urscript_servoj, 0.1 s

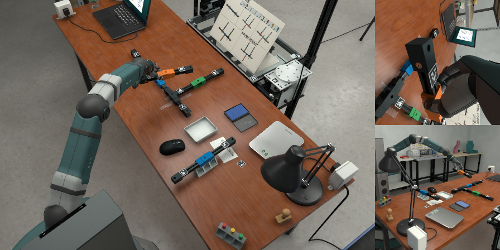R joints 60 50 64 17 -55, 435 -679 189, -24 -56 -79, 94 -33 -5, 24, tips 16 28 124, 21 68 125, 4 68 125. Torso joints 548. Base. Camera -496 -13 1277, 45 -41 -79, -67 -74 0
servoj([1.0420, 0.8718, 1.1229, 0.3036, -0.9525])
rq_move(191)
set_thumb([0.016, 0.028, 0.124])
set_index([0.021, 0.068, 0.125])
set_middle([0.004, 0.068, 0.125])
set_torso([0.548])
set_base([0.000, 0.000, 0.0000])

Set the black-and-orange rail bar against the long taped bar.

servoj([1.0202, 0.8716, 1.1538, 0.2731, -0.9503])
rq_move(230)
set_thumb([0.018, 0.057, 0.113])
set_index([0.020, 0.046, 0.118])
set_middle([0.004, 0.058, 0.121])
